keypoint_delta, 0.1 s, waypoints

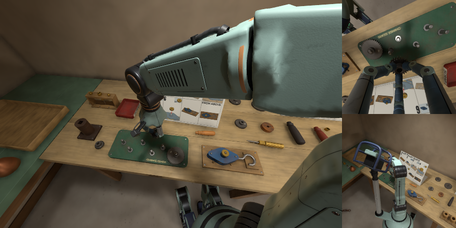R -62 423 254, 0 100 0, -52 0 85, 18, tips 0 -15 146, 15 9 146, -17 9 147. Base. Camera 557, 0 78 63, 100 0 0

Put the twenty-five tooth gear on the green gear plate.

R500500500493499514508499489t500516492i474489484m529485480 B500487511
